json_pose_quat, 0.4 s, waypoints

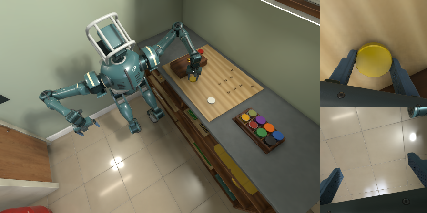R 230 -405 33, -1 -1 -100, 0 100 -1, 110. L 252 473 23, 1 0 -100, -71 -70 0, 56. Base. Camera 856 -91 947, -48 19 -86, 50 86 -10
{"right": {"position": [0.230, -0.405, 0.033], "rotation": [0.004, 0.001, -1.000, 0.006], "gripper": 0.110}, "left": {"position": [0.252, 0.473, 0.023], "rotation": [0.001, -0.922, 0.387, -0.002], "gripper": 0.056}, "base": [0.000, 0.000, 0.000]}

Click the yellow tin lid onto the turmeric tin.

{"left": {"position": [0.269, 0.479, 0.058], "rotation": [0.002, -0.922, 0.387, -0.003], "gripper": 0.042}}
